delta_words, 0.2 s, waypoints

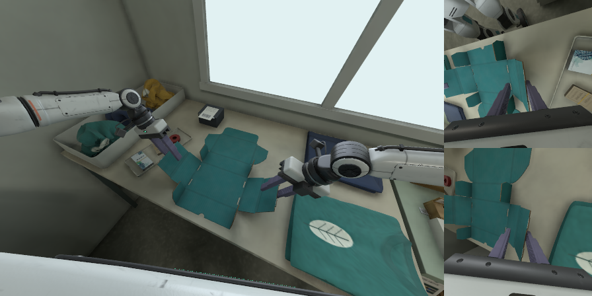R 168 485 228, -38 91 16, 84 41 -35, 42. L -199 484 378, 37 91 -16, -84 40 35, 42. Base. Head 7 49. Camera 579, 0 75 66, 100 0 0

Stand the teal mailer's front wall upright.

R right 9 up 30 near 9 tipright 1 L left 13 up 33 near 2 tipaway 1 tipleft 1 B500500500 E500499
